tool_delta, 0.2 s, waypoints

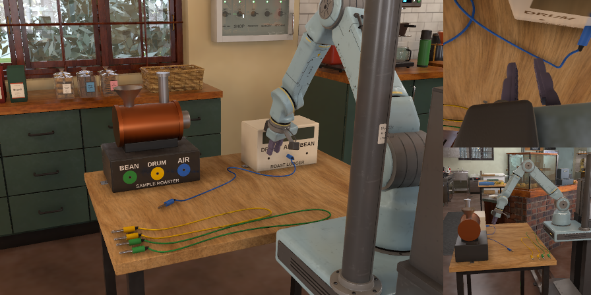R 158 448 1401, -19 93 30, 76 -6 65, 23. Camera 1344, 0 30 95, 100 0 0

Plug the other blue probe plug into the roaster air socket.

R506454496510493471500
